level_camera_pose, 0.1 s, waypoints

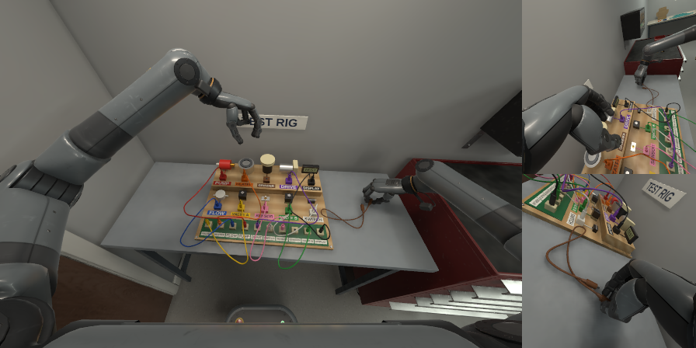R 458 614 395, -2 100 3, -84 -3 55, 7, tips 17 34 123, 25 59 125, 6 57 124, -13 42 57. L -39 310 422, 21 94 -28, -81 1 -58, 37, tips 17 -21 124, 26 -74 125, 6 -74 125, -13 -40 67. Base. Head 0 49. Camera 643, 0 75 66, 100 0 0
R614653349498600503416497555007t500500500i500500500m500500500r500500500 L490577356521594472419501442037t500500500i500500500m500500500r500500500 B500500500 E500500

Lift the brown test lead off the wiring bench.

R614647349494599510414490551000t502512496i499493498m500494497r500501499 L490577356521594473419501441037 E499499
